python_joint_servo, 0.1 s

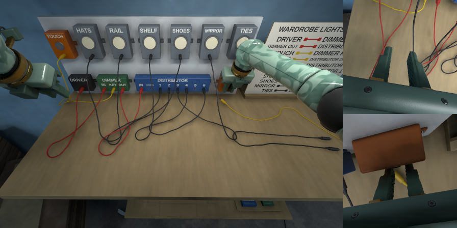R joints 89 23 -79 46 96 -84 49, 716 -250 64, 34 1 -94, -1 -100 -1, 19. L joints 137 67 -122 122 102 -81 79, 507 319 202, 52 1 -85, 0 -100 -1, 27. Torso joints 311. Base. Head 0 45. Camera 159 0 469, 71 0 -71, 0 -100 0
right.servo_j([1.557, 0.396, -1.384, 0.802, 1.671, -1.463, 0.850])
right.gripper.move(0.019)
left.servo_j([2.397, 1.175, -2.124, 2.128, 1.777, -1.409, 1.378])
left.gripper.move(0.027)
torso.move(0.311)
base.move(0.000, 0.000, 0.000)
head.move(0.002, 0.786)

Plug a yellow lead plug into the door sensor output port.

right.servo_j([1.556, 0.402, -1.386, 0.813, 1.668, -1.462, 0.858])
right.gripper.move(0.025)
left.servo_j([2.396, 1.174, -2.125, 2.127, 1.777, -1.409, 1.378])
